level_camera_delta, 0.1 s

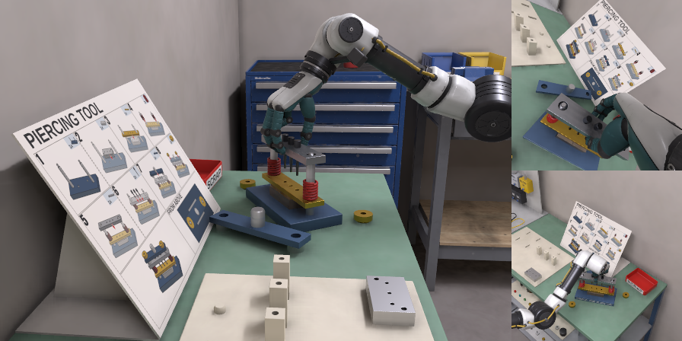R 64 267 961, 0 100 1, -92 1 -39, 34, tips 15 22 124, 24 70 125, 6 71 126, -10 41 57, -22 41 52. Base. Camera 1263, -1 31 95, 100 2 0

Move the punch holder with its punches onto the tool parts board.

R500463497500500500485t504539485i497480494m499480492r500501499l500500500
